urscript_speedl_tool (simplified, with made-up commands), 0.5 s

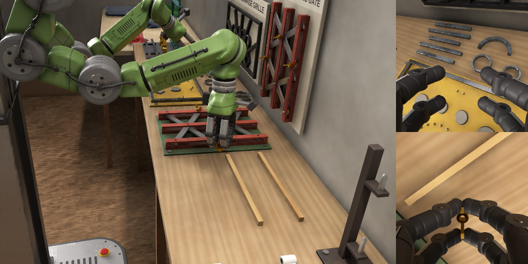R 82 504 899, 1 100 -7, -37 -6 -93, 0, tips 19 -6 146, 18 7 146, -18 7 146, -18 -6 145. L -23 406 1513, 47 64 60, 56 31 -77, 36, tips 18 26 147, 18 -26 147, -18 -26 147, -18 26 146. Base. Camera 1447, 2 46 89, 100 -5 0

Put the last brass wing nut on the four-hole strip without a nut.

right: speedl(in_tool([-0.030, -0.213, 0.007, 0.11, 0.00, -1.75]), a=5)
right: rq_move(255)
right: set_thumb([0.000, 0.000, 0.000])
right: set_index([0.000, 0.000, 0.000])
right: set_middle([0.000, 0.000, 0.000])
right: set_ring([0.000, 0.000, 0.000])
left: speedl(in_tool([0.000, 0.000, 0.001, 0.00, 0.00, 0.00]), a=5)
left: rq_move(182)
left: set_thumb([0.000, 0.000, 0.000])
left: set_index([0.000, 0.000, 0.000])
left: set_middle([0.000, 0.000, 0.000])
left: set_ring([0.000, 0.000, 0.000])
set_base([0.000, 0.000, 0.000])
